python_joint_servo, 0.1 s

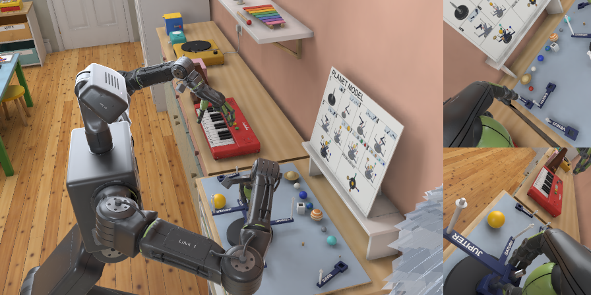R joints 78 39 -72 107 100 -69 -27, 416 -44 920, 1 1 -100, -2 100 1, 22, tips 16 28 124, 24 66 125, 6 65 125, -10 42 56, -22 42 51. L joints 106 85 -82 124 95 -74 16, 393 310 1025, 0 0 -100, -90 43 0, 96, tips 15 12 123, 24 -105 124, 6 -106 125, -10 -40 66, -22 -39 60. Torso joints 344. Base. Camera 140 -1040 1802, 17 82 -54, 97 -23 -5
right.servo_j([1.355, 0.678, -1.251, 1.863, 1.741, -1.196, -0.470])
right.gripper.move(0.022)
right.move_thumb(0.016, 0.028, 0.124)
right.move_index(0.024, 0.066, 0.125)
right.move_middle(0.006, 0.065, 0.125)
right.move_ring(-0.010, 0.042, 0.056)
right.move_little(-0.022, 0.042, 0.051)
left.servo_j([1.854, 1.485, -1.425, 2.157, 1.663, -1.286, 0.271])
left.gripper.move(0.096)
left.move_thumb(0.015, 0.012, 0.123)
left.move_index(0.024, -0.105, 0.124)
left.move_middle(0.006, -0.106, 0.125)
left.move_ring(-0.010, -0.040, 0.066)
left.move_little(-0.022, -0.039, 0.060)
torso.move(0.344)
base.move(0.000, 0.000, 0.000)

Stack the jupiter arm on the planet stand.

right.servo_j([1.348, 0.680, -1.253, 1.864, 1.736, -1.191, -0.473])
right.gripper.move(0.007)
right.move_thumb(0.017, 0.054, 0.115)
right.move_index(0.022, 0.053, 0.121)
right.move_middle(0.006, 0.053, 0.120)
right.move_ring(-0.010, 0.043, 0.056)
left.servo_j([1.854, 1.484, -1.425, 2.156, 1.662, -1.286, 0.271])
left.move_index(0.023, -0.106, 0.124)
left.move_little(-0.021, -0.039, 0.060)
